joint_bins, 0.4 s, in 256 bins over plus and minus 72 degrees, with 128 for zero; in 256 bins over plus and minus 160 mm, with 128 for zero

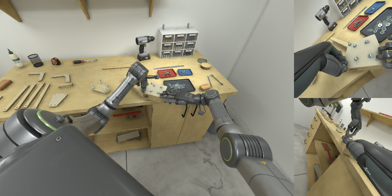R joints 64 -14 23 63 -67 -87, 682 243 910, -3 39 -92, -10 92 39, 27, tips 66 123 89, 30 164 123, 5 172 131, -20 166 123, -47 145 104. L joints 24 33 109 9 -103 43, 642 462 977, 0 1 -100, -81 -59 0, 5, tips 18 -44 148, 29 -64 149, 7 -69 150, -12 -48 79, -25 -46 71. Torso joints 812. Camera 122 51 1545, 58 42 -70, 59 -81 0

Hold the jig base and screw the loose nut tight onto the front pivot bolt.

128 128 128 128 128 128 27 128 128 128 128 128 128 129 128 128 128 128 128 128 128 128 124 145 118 179 159 75 0 129 119 125 127 134 126 128 134 126 128 128 124 129 127 125 128
